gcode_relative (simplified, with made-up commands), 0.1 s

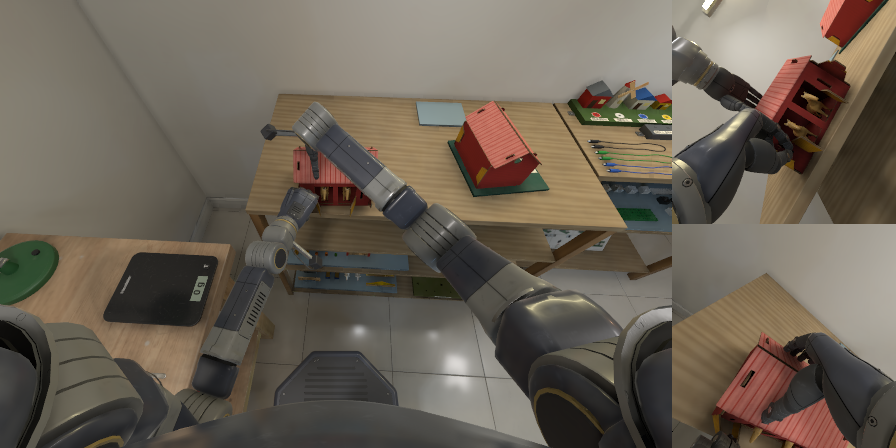R 647 53 976, 5 0 -100, 100 -1 5, 96, tips 15 -10 123, 21 102 125, 4 102 125, -13 99 121, -28 96 106. L 549 77 905, 69 0 -72, -62 50 -60, 0, tips 15 -43 123, 21 -53 124, 6 -35 72, -10 -40 66, -22 -39 60. Base. Head 0 58. Camera 99 1 1509, 53 0 -85, 0 -100 0

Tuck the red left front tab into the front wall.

T1 G91 G1 X0.0 Y0.0 Z0.0 A0.0 B0.0 C0.0 S81.9
T1 M100 (thumb) -0.1 -1.2 0.1
T1 M100 (ring) 1.4 -0.1 -0.3
T2 G91 G1 X-0.3 Y0.3 Z-0.5 A-1.1 B0.2 C1.2 S0.0
T2 M100 (thumb) -0.7 3.7 1.6
